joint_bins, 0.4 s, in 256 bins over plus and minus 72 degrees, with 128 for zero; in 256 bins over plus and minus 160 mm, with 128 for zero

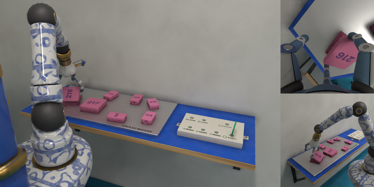R joints -35 21 -5 105 -2 35 -172, 513 257 73, 30 12 -94, -86 -38 -33, 116, tips 0 -62 148, 61 32 148, -60 32 148. Torso joints 424. Base. Camera -530 -577 584, 85 35 -40, 38 -92 0

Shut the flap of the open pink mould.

137 135 139 128 120 122 134 182 128 128 128 128 128 128 128 128 128 129 128 128 128
